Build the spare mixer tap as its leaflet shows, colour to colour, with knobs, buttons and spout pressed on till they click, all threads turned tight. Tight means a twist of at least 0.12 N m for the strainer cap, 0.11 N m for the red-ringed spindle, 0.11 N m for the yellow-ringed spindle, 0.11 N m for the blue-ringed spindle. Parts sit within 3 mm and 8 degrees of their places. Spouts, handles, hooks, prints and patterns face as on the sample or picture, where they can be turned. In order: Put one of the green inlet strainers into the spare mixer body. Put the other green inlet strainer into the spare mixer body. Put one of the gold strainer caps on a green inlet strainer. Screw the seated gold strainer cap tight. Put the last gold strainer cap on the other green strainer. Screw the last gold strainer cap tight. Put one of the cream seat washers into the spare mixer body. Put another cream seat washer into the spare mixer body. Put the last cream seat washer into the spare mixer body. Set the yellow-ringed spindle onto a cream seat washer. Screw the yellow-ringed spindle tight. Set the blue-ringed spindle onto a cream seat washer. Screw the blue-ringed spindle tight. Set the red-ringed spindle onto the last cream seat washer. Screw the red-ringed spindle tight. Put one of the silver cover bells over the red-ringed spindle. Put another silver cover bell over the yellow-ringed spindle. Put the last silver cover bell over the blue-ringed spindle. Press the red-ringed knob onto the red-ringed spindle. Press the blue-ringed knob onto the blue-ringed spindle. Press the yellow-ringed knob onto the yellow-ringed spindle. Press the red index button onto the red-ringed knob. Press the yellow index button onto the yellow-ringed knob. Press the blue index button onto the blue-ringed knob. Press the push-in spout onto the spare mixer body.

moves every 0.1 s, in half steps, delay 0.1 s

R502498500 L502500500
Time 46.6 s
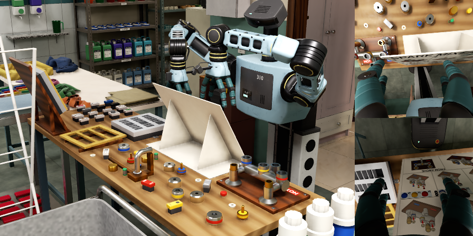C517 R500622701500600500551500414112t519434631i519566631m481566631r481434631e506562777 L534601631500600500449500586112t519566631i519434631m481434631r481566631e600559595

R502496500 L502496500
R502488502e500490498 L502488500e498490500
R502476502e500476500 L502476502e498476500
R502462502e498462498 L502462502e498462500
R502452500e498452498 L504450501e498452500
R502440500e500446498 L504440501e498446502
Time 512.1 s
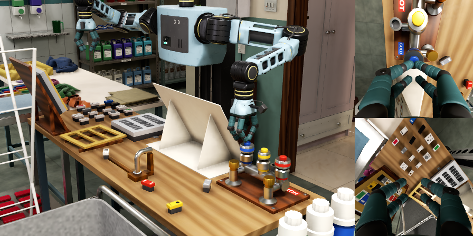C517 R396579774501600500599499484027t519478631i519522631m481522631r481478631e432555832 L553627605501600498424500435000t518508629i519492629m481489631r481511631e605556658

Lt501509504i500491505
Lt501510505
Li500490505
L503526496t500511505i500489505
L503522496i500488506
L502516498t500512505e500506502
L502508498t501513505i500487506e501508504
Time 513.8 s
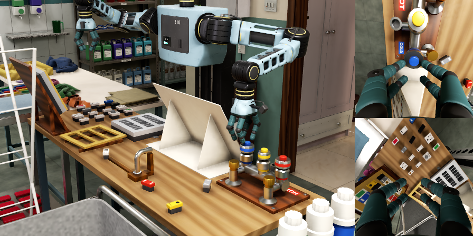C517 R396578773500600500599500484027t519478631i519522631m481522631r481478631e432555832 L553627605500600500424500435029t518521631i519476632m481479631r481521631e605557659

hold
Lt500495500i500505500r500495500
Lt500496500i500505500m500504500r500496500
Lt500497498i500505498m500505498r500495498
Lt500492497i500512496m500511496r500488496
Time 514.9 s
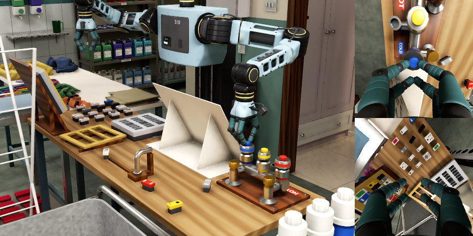C517 R396578773500600500599500484027t519478631i519522631m481522631r481478631e432555832 L553628605500600500424500435013t518514630i519485631m481494627r481506627e605557659

Lt500494498i500511495m500502499r500498499
L500498502t500497500i500507498m500499501r500501501
Lt500498500i500504499m500501500r500499500
Li500505498m500503499r500497499
Li500505498m500503499
Lt500499500i500503499m500501500r500499500
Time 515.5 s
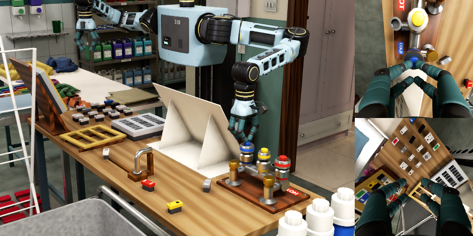C517 R396578773500600500599500484027t519478631i519522631m481522631r481478631e432555832 L553627605500600500424500435003t519510630i519490629m481492629r481507629e605557659

Lt500501501i500501500m500498501r500502501
Li500499500m500497501r500503501
Lt500502501i500499501m500497501r500503501
Lt500505501i500496501m500495501r500505501
Lt500510502i500491502m500490502r500510502
Lt500513502i500488502m500487502r500513502
Lt500511501i500488501r500511501
Lt500506500
Li500496500
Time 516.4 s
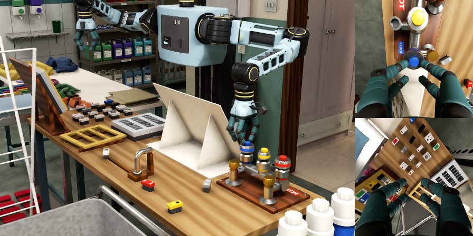C517 R396578773501600500599499484027t519478631i519522631m481522631r481478631e432555832 L553628605500600500424500435021t519520631i519482631m481482631r481518631e605557659

Li500499500
hold
L500492500
L502482498
L500468488500506500500
L499456476500516500500e496502488
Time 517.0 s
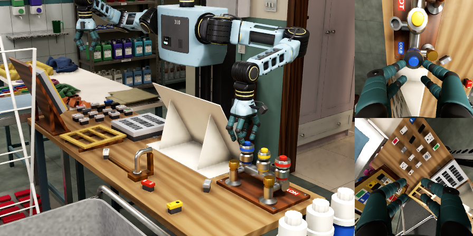C517 R396578773500600500599500484027t519478631i519522631m481522631r481478631e432555832 L553627605500600500424500435031t519524631i519477631m481477631r481523631e605556659

L485448460500528500500
L469448446500538500500
L442458439500548500500
L420472440500556500500
L400488457498560500500e444488408
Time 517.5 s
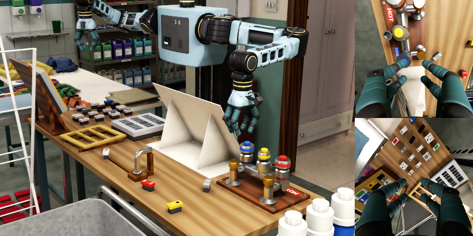C517 R397578773500600500599500484027t519478631i519522631m481522631r481478631e432555832 L549616596500600500412500452031t519524631i519477631m481477631r481523631e601555651

L386500477498560500500e441494417
L379510504498560500500
L376516526498560502500
L376522542500560502500
L377526550500560502500
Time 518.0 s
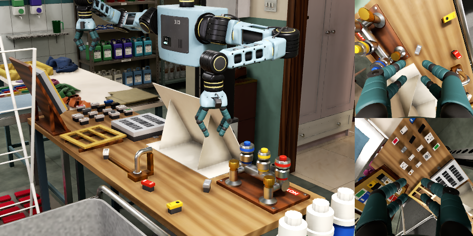C517 R396578773500600500599500484027t519478631i519522631m481522631r481478631e432555832 L527616591501600500400501491031t519524631i519477631m481477631r481523631e588553632

L378526552500560502500
L378526552500560502500
L378526554500560502500
L378526554500560502500
L378526554500560502500
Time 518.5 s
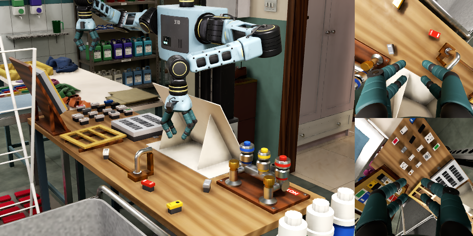C517 R396578773500600500599500484027t519478631i519522631m481522631r481478631e432555832 L497622601501600500408501540031t519524631i519477631m481477631r481523631e570549619

L382528552500560502500
L395530548500554502500e390498478
L410530540500546502500
L437526528500534502500
L458522520501524504500
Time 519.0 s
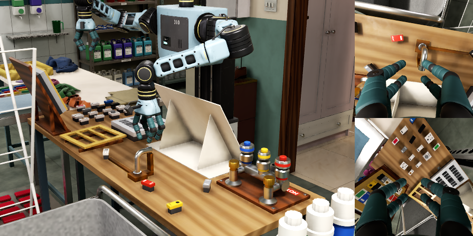C517 R396578773500600500599500484027t519478631i519522631m481522631r481478631e432555833 L473628612501600500433501574031t519524631i519477631m481477631r481523631e545549612

L481514511500514502500
hold
hold
hold
hold
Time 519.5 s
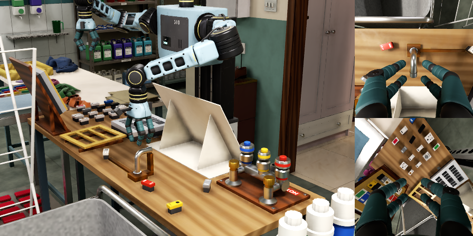C517 R396578773501600500599499484027t519478631i519522631m481522631r481478631e432555833 L467631614501600500442500581031t519524631i519477631m481477631r481523631e539550612

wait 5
L504498499
hold
hold
hold
L504510501
L504524501500502502500
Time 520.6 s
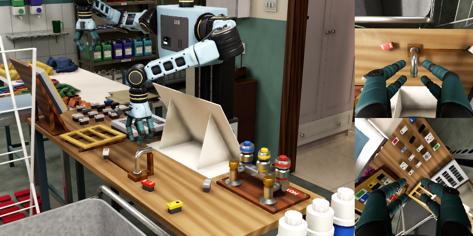C517 R396578773501600500599499484027t519478631i519522631m481522631r481478631e432555833 L467631614500600500441500581031t519524631i519477631m481477631r481523631e539550612

L504548501
L504568501500504502500
L506584501
L504590501
L504582501
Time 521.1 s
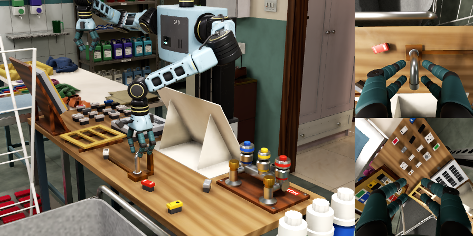C517 R396578773501600500599499484027t519478631i519522631m481522631r481478631e432555833 L468642614500600500443500582031t519524631i519477631m481477631r481523631e537554612

L502568502
L504546501
L502526502
L502512500
hold
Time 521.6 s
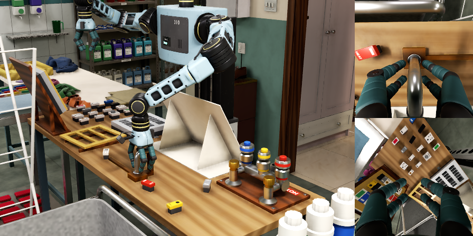C517 R396578773501600500599499484027t519478631i519522631m481522631r481478631e432555833 L468656614500600500443500582031t519524631i519477631m481477631r481523631e533560613

hold
Lt500494500i500506500m500506500r500494500
Lt500496499i500503499m500503499r500497499
Lt500491497i500513496m500514496r500487496
Lt500495500i500504500m500505500r500495500
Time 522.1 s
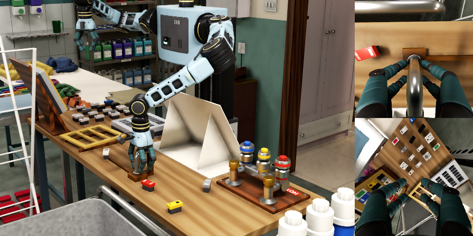C517 R396578773501600500599499484027t519478631i519522631m481522631r481478631e432555833 L468656614500600500443500582024t519520631i519480631m481480631r481520631e533560613

Lt500497501r500497501
Lt500503502i500496502m500501502r500499502
Lt500504500m500502501r500497501
Lt500492497i500512496m500511496r500489496
Lt500482493i500525489m500522489r500478489
Lt500477490i500532483m500528483r500473483
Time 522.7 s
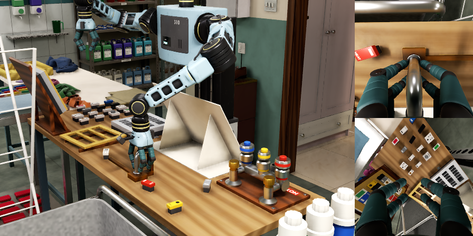C517 R396578773501600500599499484027t519478631i519522631m481522631r481478631e432555833 L468656614500600500443500582019t519518631i519482631m481488631r481512631e533560613

L502498502m500522486r500479487
L502494502e494492499
L502490502
L502476500
L502466500
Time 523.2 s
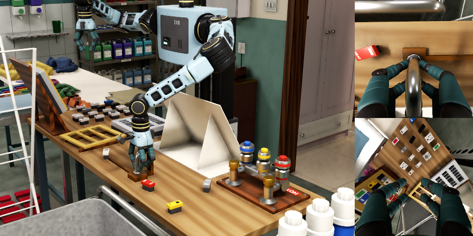C517 R396578773501600500599499484027t519478631i519522631m481522631r481478631e432556833 L468656614500600500443500582013t519514630i519485630m481495628r481505627e532559613

L502460500
L502464502
L502474502
hold
hold
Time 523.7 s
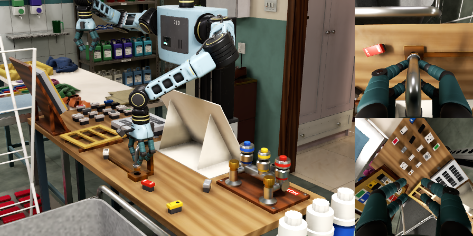C517 R396578773501600500599499484027t519478631i519522631m481522631r481478631e432556832 L468650614499600500443500582013t519514630i519485630m481495628r481505627e535556612

hold
L495492495
L488482485
L480468472
L481456462
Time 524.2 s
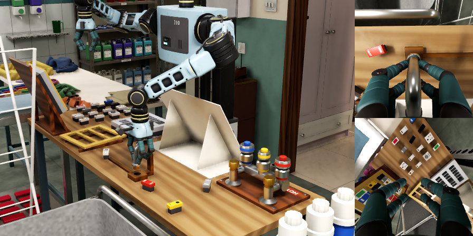C517 R396578773501600500599499484027t519478631i519522631m481522631r481478631e432556832 L467648613500600500443499582013t519514630i519485630m481495628r481505627e534556612

L497446458
L522442455
L561444460
L592446464
L615450469500498498500
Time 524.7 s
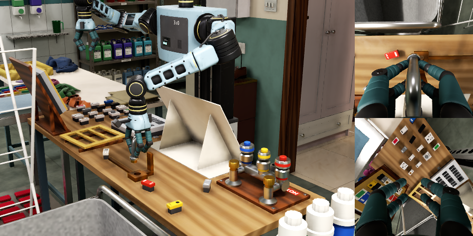C517 R396578773501600500599499484027t519478631i519522631m481522631r481478631e432556833 L468637604499600500443499582013t519514630i519485630m481495628r481505627e539552612

L623452472
L627454471
L628454473500500498500
L628454473
L628454473
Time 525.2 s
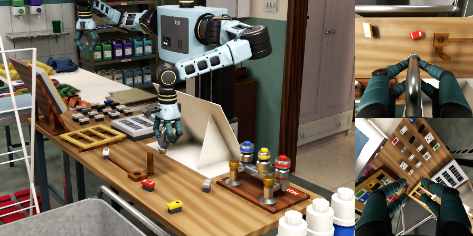C517 R396578773501600500599499484027t519478631i519522631m481522631r481478631e432556832 L494627598499600500442500582013t519514630i519485630m481495628r481505627e565550617

L630454473
L628454473
L628456477e582514570
L629460481e572518571
L630466491500498498500e566520576
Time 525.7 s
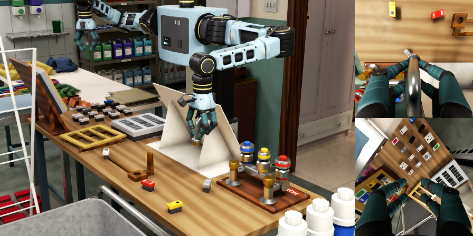C517 R396578773501600500599499484027t519478631i519522631m481522631r481478631e432555832 L518618592499600500442500582013t519514630i519485630m481495628r481505627e587552630

L631474503e563520585
L633482517
L632488525
L633498531e547508599
L631508531e539510598
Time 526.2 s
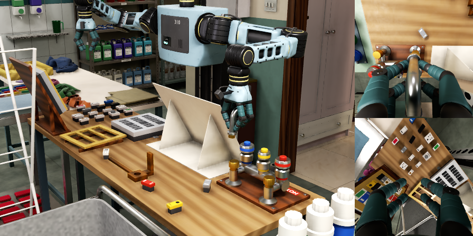C517 R396578773501600500599499484027t519478631i519522631m481522631r481478631e432555832 L549612593499600500442500581013t519514630i519485630m481495628r481505627e601556649

L625524528
L616540523
L601562513e513502553
L581576506e506506531
L556580497e500498502
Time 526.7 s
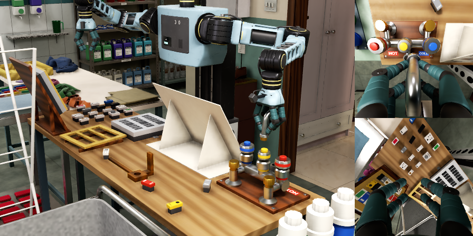C517 R397578773500600500599500484027t519478631i519522631m481522631r481478631e432555832 L575618598500600500442500581013t519514630i519485630m481495628r481505627e607557667

L533574492e498490486
L517558492
L507538495
L502518498
hold
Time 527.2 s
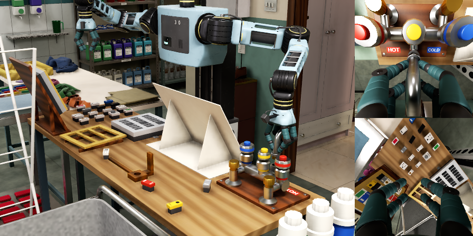C517 R397578773500600500599500484027t519478631i519522631m481522631r481478631e432555832 L583633597500600500442500581013t519514630i519485630m481495628r481505627e607556666

hold
hold
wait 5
L498498502
hold
L498498502500498500500
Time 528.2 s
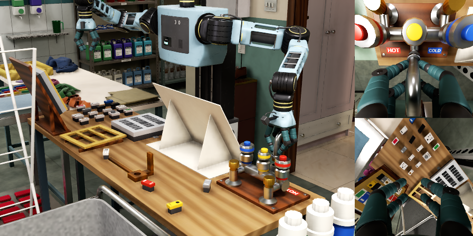C517 R396578773500600500599500484027t519478631i519522631m481522631r481478631e432555832 L583634597500600500442500581013t519514630i519485630m481495628r481505627e607557666

hold
Lt500481492i500531483
hold
hold
L500504502
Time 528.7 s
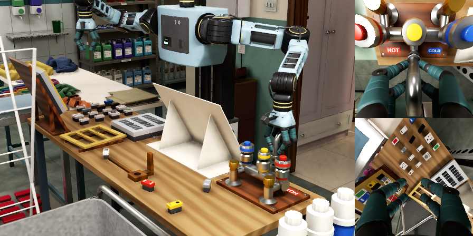C517 R396578773500600500599500484027t519478631i519522631m481522631r481478631e432555832 L582634597500600500441500581013t519514630i519485630m481495628r481505627e607556666

L500508502
L500514502
L502516502e499494494
L502518504e499488490
L504516503e499488490
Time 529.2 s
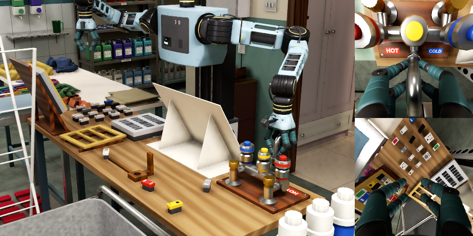C517 R396578773500600500599500484027t519478631i519522631m481522631r481478631e432555832 L583636597500600500441500581013t519514630i519485630m481495628r481505627e606557665

L502516504e499492494
L502516502
L500516502
L500518500
hold
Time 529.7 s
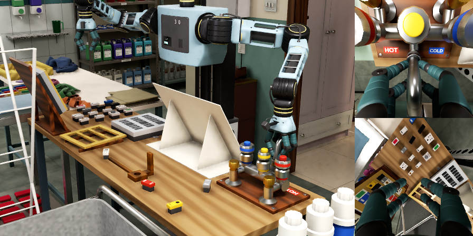C517 R396578774500600500599500484027t519478631i519522631m481522631r481478631e432555832 L583639598500600499441501581013t519514630i519485630m481495628r481505627e606555664

L498508496
hold
hold
hold
L500502500
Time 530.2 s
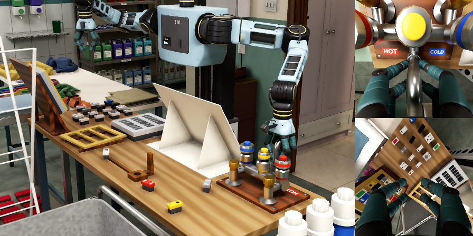C517 R396578773500600500599500484027t519478631i519522631m481522631r481478631e432555832 L583641597500600500441500581013t519514630i519485630m481495628r481505627e606555663

L500506500
L500510500
L500516500
L500522500
L500526500
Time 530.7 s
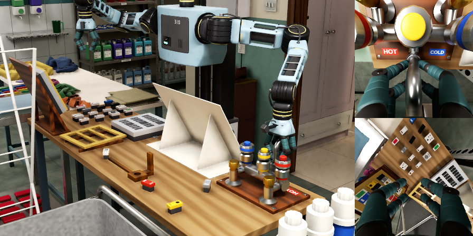C517 R396578773500600500599499484027t519478631i519522631m481522631r481478631e432555832 L583641597500600499441501581013t519514630i519485630m481495628r481505627e606555663

L502528500t500481491i500530484
L500528500
hold
hold
hold
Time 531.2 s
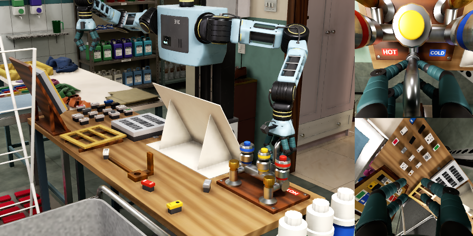C517 R396578774501600500599499484027t519478631i519522631m481522631r481478631e432555832 L583642597499600498441501581013t519512629i519483630m481495628r481505627e606555663

L502522498
L502520498
L502514498
L502508498
L502502498
L500496498
L500494498
L500494500
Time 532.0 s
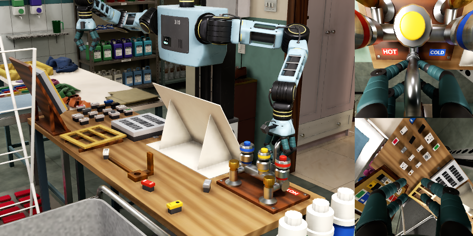C517 R396578773500600500599499484027t519478631i519522631m481522631r481478631e432555832 L583642597500600499441501581013t519513629i519484630m481495628r481505627e606555663

L500494500
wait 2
Lt500485493i500523489m500516491r500484491
Lt500495498i500508497m500506497r500495497
Lt500501500i500499500m500499500r500501500
Lt500503500i500497500m500497500r500503500
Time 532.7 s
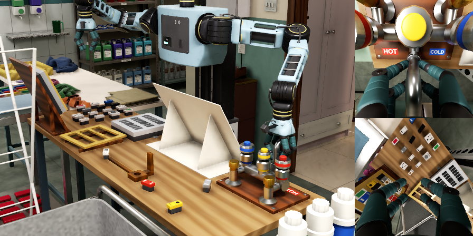C517 R397578773500600500599500484027t519478631i519522631m481522631r481478631e432555832 L583641597501600500441500581014t519514630i519484631m481495628r481506628e606554663

Lt500504500i500495500m500495500r500504500
Lt500506500i500494500m500490502r500510502
Li500496500m500489502r500511502
Lt500502500i500499500m500490502r500510502
Lt500500501r500507502
